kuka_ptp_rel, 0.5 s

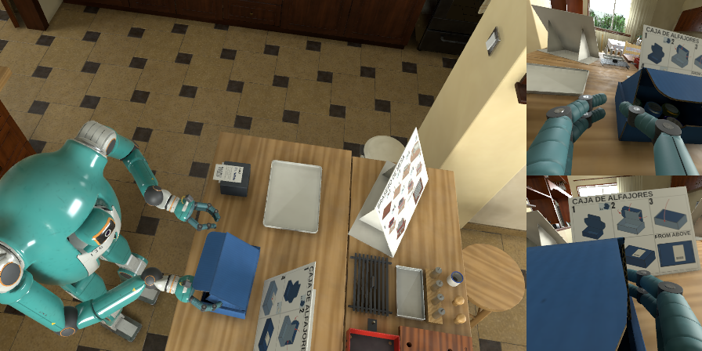R joints 26 8 -41 98 -43 -48 151, 551 7 888, 97 17 -17, 17 -99 -5, 0, tips 0 4 142, 12 19 146, -12 20 146. L joints -6 30 -23 137 -31 -55 150, 416 246 910, 96 8 -26, 12 -98 13, 18, tips 0 16 145, 12 -18 146, -12 -20 146. Torso joints 483. Base. Camera 792 -366 2356, -17 51 -84, 92 39 5

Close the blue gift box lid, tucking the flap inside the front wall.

R: PTP_REL {A1 -0.08, A2 0.02, A3 -0.02, A4 0.03, A5 -0.03, A6 0.01, A7 0.04}
R: SET_thumb({thumb_x 0.0, thumb_y 1.2, thumb_z -0.9})
L: PTP_REL {A1 22.38, A2 11.77, A3 6.93, A4 -9.31, A5 39.10, A6 -7.31, A7 -7.01}
L: GRIP(15.9)
L: SET_thumb({thumb_x 0.0, thumb_y 1.3, thumb_z 0.2})
L: SET_index({index_x 0.0, index_y 1.6, index_z 0.1})
L: SET_middle({middle_x 0.0, middle_y 4.2, middle_z 0.2})
